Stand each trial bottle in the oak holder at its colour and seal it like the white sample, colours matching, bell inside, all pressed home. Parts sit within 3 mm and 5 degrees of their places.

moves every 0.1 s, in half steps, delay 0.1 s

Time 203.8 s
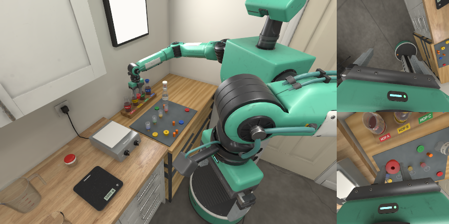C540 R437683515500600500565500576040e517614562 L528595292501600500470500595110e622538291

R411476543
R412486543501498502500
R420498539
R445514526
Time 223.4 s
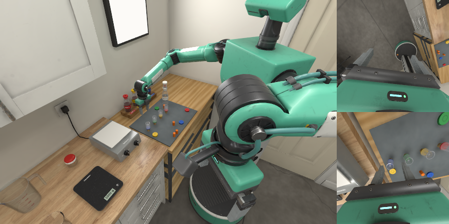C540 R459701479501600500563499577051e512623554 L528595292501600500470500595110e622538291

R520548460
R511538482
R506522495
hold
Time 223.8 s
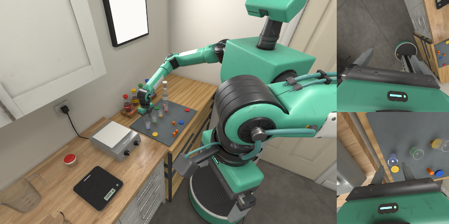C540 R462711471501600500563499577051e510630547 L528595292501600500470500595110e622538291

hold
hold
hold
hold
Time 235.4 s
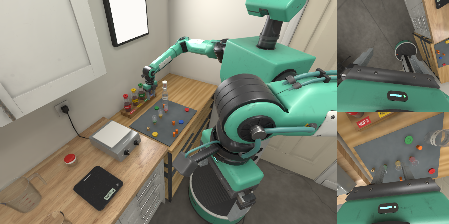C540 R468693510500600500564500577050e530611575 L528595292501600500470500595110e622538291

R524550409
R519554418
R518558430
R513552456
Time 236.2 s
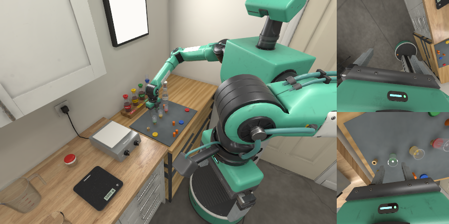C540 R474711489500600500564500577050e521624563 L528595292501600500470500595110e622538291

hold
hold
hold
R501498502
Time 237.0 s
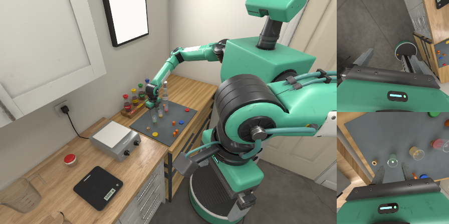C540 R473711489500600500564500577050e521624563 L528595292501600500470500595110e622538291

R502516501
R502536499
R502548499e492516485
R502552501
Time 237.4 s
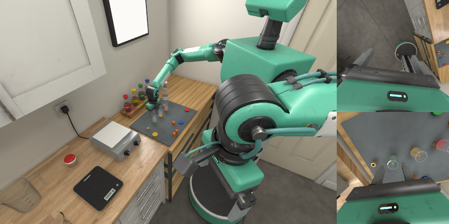C540 R473717489501600500564500577050e521626562 L528595292501600500470500595110e622538291

R500542500
R504530501
R504514501
hold
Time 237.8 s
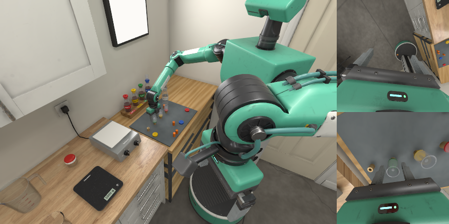C540 R473725489501600500564500577050e520629559 L528595292501600500470500595110e622538291

hold
R502498501498500499460
R502498501498500499460
R502498501500500500460
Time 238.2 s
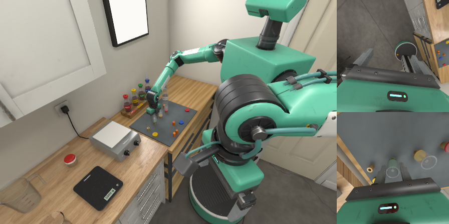C540 R473725489501600499564500577033e520629559 L528595292501600500470500595110e622538291

hold
R502494501
R502476501
R502452501
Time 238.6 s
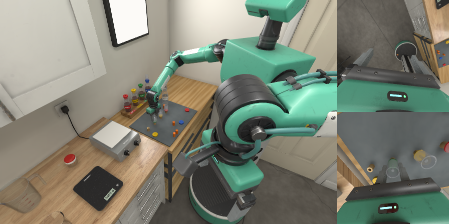C540 R473723489501600499564500577033e520628560 L528595292501600500470500595110e622538291

R502424501
R498402506
R490400526
R481410551
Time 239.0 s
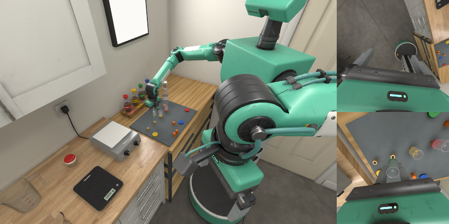C540 R473707490500600499564500577033e521623564 L528595292501600500470500595110e622538291

R471420571
R468434582
R464442588
R463446591
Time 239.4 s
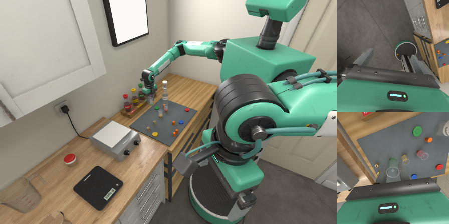C540 R466691506501600499564500577033e527613571 L528595292501600500470500595110e622538291

R463448591
R463452591
R460454595
R462458595
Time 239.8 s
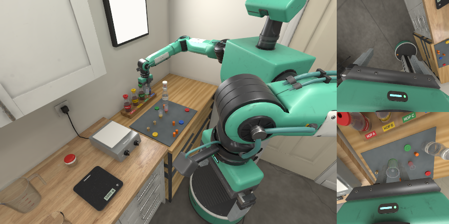C540 R457680526501600499564500577033e533606577 L528595292501600500470500595110e622538291

R461462597
R461466597
R461470597
R460474597e488496492
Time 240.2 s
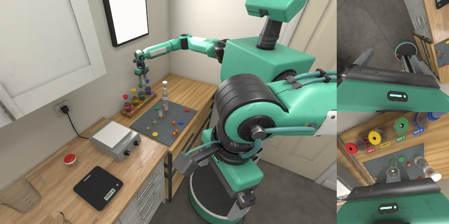C540 R448673547501600499564500577033e535604579 L528595292501600500470500595110e622538291

R462488595e481498488
R465502586
R476518560
R489528530
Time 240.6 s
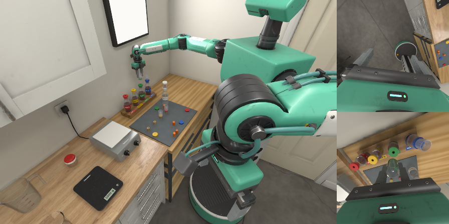C540 R439671567501600499564500577033e532603577 L528595292501600500470500595110e622538291

R497520510
R502504501
hold
hold
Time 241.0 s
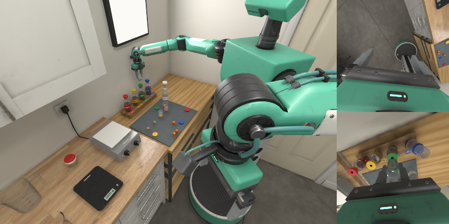C540 R438675569501600500564500577033e530605576 L528595292501600500470500595110e622538291

hold
hold
R503498497
R503498497
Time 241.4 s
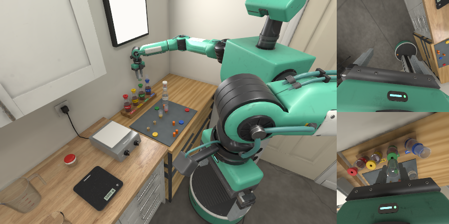C540 R438675569501600500564500577033e530605576 L528595292501600500470500595110e622538291

hold
hold
R501514498
R499530498
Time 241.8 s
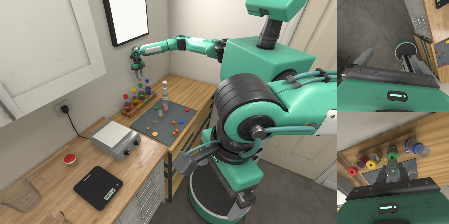C540 R438675569501600500564500577033e530605576 L528595292501600500470500595110e622538291

R501532498
R500524500
R502522499
R504522499
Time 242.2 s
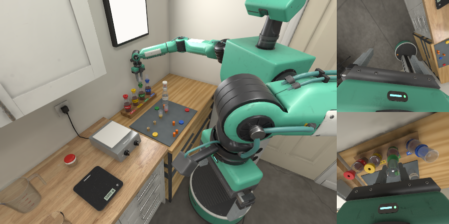C540 R438682569501600499564500577033e529607574 L528595292501600500470500595110e622538291

R502522499
R502522499
R502520499
R502524499
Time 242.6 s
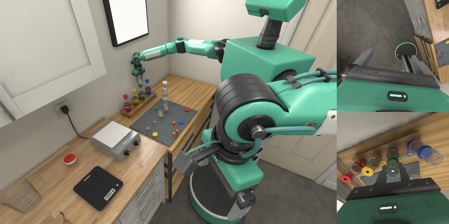C540 R438687569500600499564500577033e528609573 L528595292501600500470500595110e622538291

R502526501
R502522501
R502512501
R502500501
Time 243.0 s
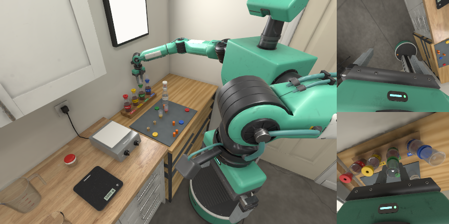C540 R438687569500600500564500577033e528609573 L528595291501600500470500595110e621538291

R502488501
R502478499
R504478499
R507484498
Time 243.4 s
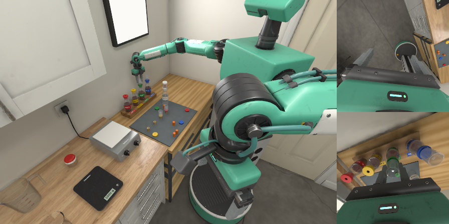C540 R437685569501600499564500577033e529608574 L527595292501600500470501595110e622538291

hold
hold
hold
R502504501
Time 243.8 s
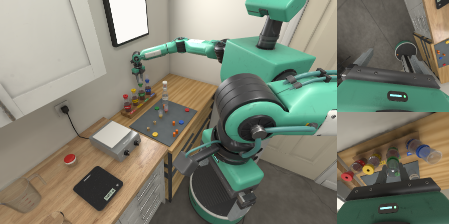C540 R438685569501600500564500577033e529608574 L528595292501600500470500595110e622538291

R502510501
R502508499
R503502497
R503496497
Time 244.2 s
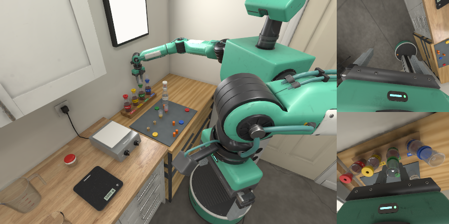C540 R438687569501600499564500577033e528609573 L528595292501600500470501595110e622538291

hold
hold
R502498499500500500517
hold
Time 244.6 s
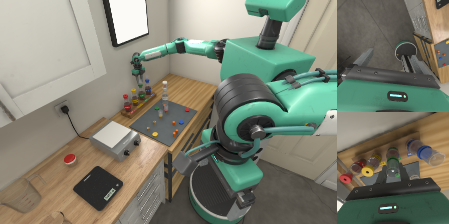C540 R438687569501600500564500577045e528609573 L528595292501600500470500595110e622538291

hold
hold
R504496501
R504478501
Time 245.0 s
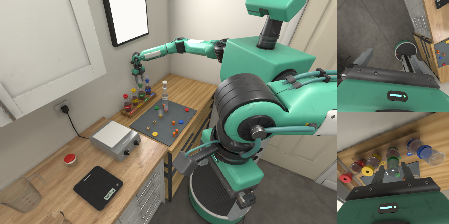C540 R438687569501600500564500577050e528609573 L528595292501600500470500595110e622538291

R505456497
R515436490
R531430478
R555456460
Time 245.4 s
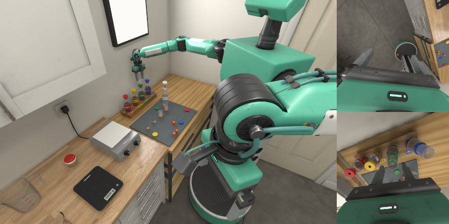C540 R439677567501600500564500577050e531606575 L528595292501600500470501595110e622538291

R574490444
R582516438
R580526438
R580534438
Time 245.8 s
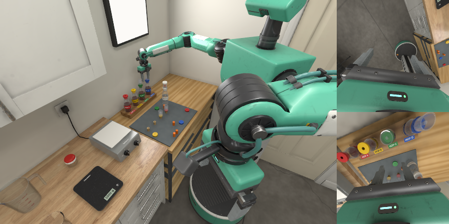C540 R455676556500600500564500577050e541600582 L528595292501600500470500595110e622538291

R580540440
R577544441
R577546443
R576548445
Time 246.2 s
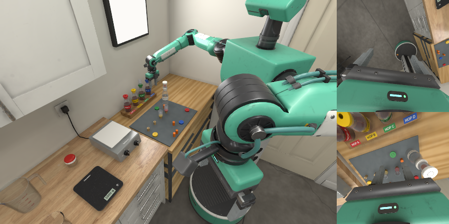C540 R471685543500600500564500577050e548597586 L528595292501600500470500595110e621538291

R574550446
R571556448
R567560449
R559564455
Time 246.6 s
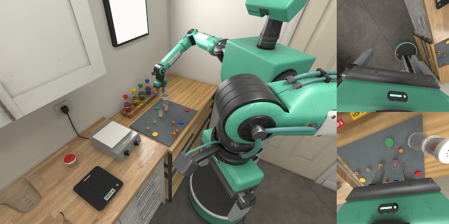C540 R487696532501600500564500577050e549597586 L528595292501600500470500595110e621538291

R548564464
R531554478
R515540490
R507522498
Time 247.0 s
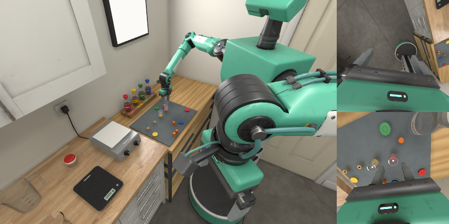C540 R496709525501600500564500577050e546602585 L528595292501600500470500595110e621538291

hold
hold
hold
hold
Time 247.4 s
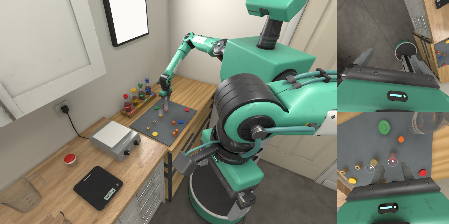C540 R496711525501600499564500577050e545604584 L528595292501600500470500595110e621538291

hold
R501498502
hold
hold
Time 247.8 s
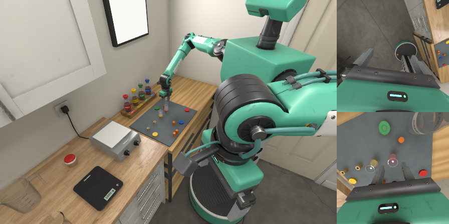C540 R496711525501600500564500577050e546604584 L528595292501600500470500595110e621538291

hold
R502516501
R502534501
R500546500e479520488
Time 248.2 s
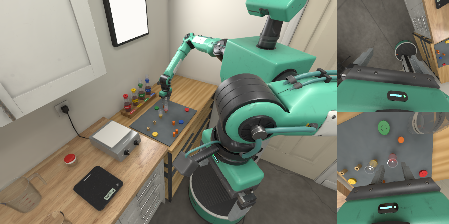C540 R496715525501600500564500577050e545606584 L528595292501600500470500595110e621538291

R501550498
R500542500
R504530501
R504514501501498502500
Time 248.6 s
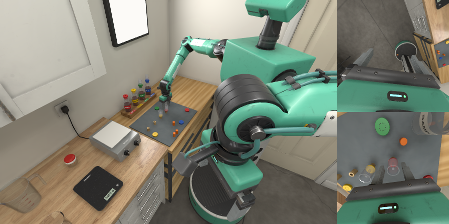C540 R496724525501600499564500577050e541609581 L528595292501600500470500595110e621538291

hold
R502498499
hold
R500500500500500500460
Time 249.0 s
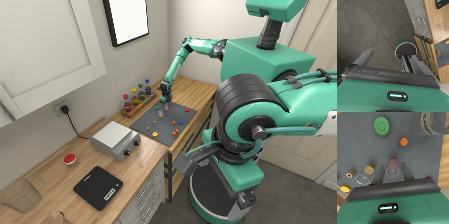C540 R496725525500600500563500578050e541610581 L528595292501600500470500595110e622538291

R500498500500500500460
R502498499500500500460
R502498499500500500490
R502494501500500500490
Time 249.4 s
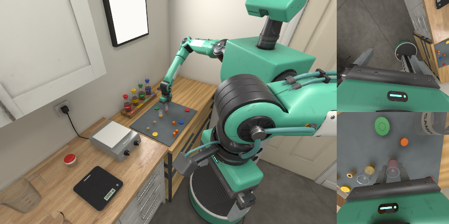C540 R496725525500600500563500578033e541610581 L528595292501600500470500595110e621538291

R502476501500500500490
R502454501
R504426501
R500406500
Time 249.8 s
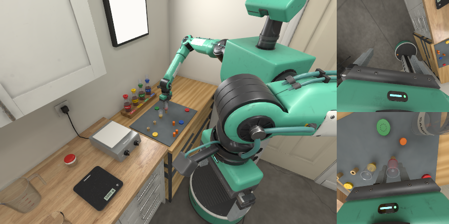C540 R496718525500600500563500578033e542608582 L528595292501600500470500595110e621538291

R479402500
R456410500
R433422501
R418434501500502500500
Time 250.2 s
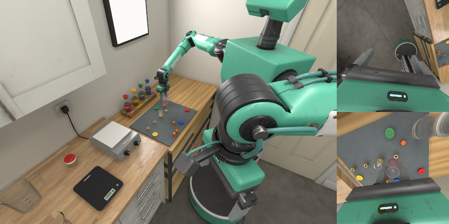C540 R489698525500600500563500578033e546600585 L528595292501600500470500595110e621538291

R413440500
R408444501
R408448502
R406450500
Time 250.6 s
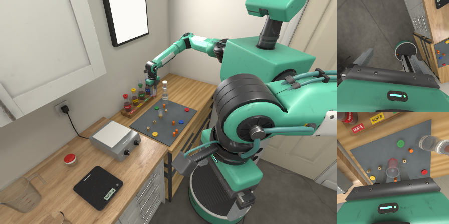C540 R466684525501600500564500577033e538604580 L528595292501600500470500595110e621538291

R406454500e442516462
R404458499e439512457
R400460500
R400464500
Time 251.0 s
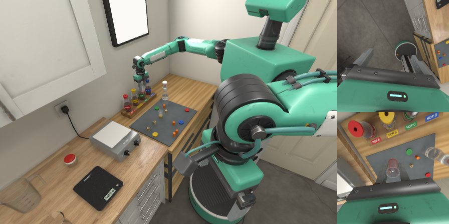C540 R447676525501600500564500577033e528606574 L528595292501600500470500595110e622538291

R402468501
R399474502
R404488501
R413504500
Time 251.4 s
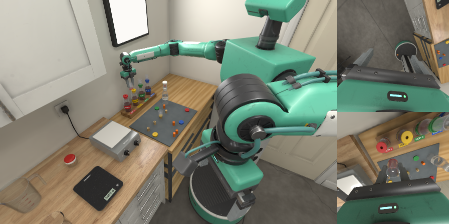C540 R425670525501600500564500577033e514609561 L528595292501600500470501595110e622538291

R440520499
R470528502
R493520504
hold
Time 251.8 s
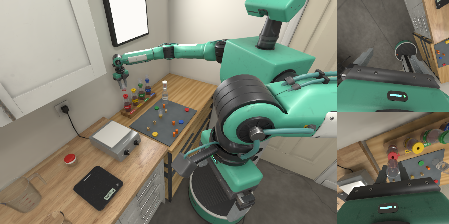C540 R413675525500600500564499577033e504611548 L527595292501600500470500595110e622538291

hold
hold
hold
hold
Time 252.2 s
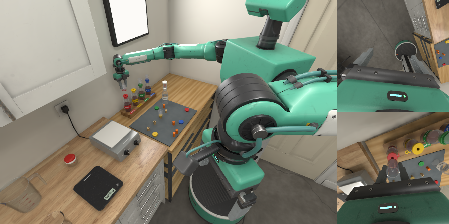C540 R413675525500600500564500577033e504611548 L528595292501600500470500595110e622538291

R502498499
R502498499
hold
hold
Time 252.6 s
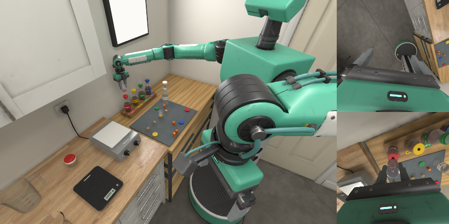C540 R413675525500600500564500577033e504612547 L528595292501600500470500595110e622538291

hold
R502516499
R502530499
R502532501
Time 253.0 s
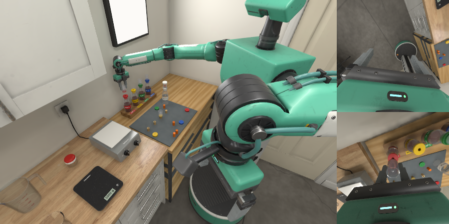C540 R413678525500600500564500577033e504612547 L528595292501600500470500595110e622538291

R502526501
R504524501
R504522501
R502522501
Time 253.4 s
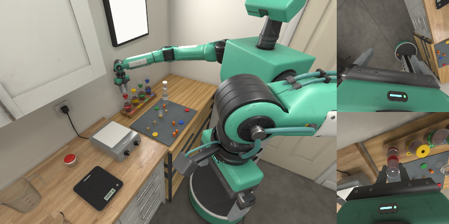C540 R413684525500600500564500577033e504615546 L528595292501600500470500595110e622538291

R502522501
R502522499
R504524499
R502526501
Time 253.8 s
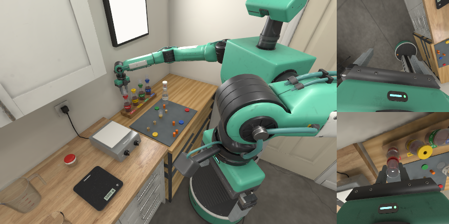C540 R413687525500600500564500577033e503616544 L528595292501600500470500595110e622538291

R502522501
R502512501
R502500501
R502488501498500499500
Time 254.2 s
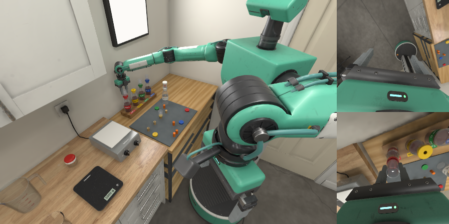C540 R413687525500600501564500577033e503616544 L528595292501600500470500595110e621538291

R504480501
R504478501
hold
hold
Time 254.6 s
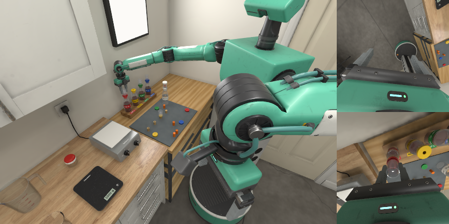C540 R413685525500600500564500577033e504615545 L528595292501600500470501595110e622538291

hold
hold
R504504501
R504510501
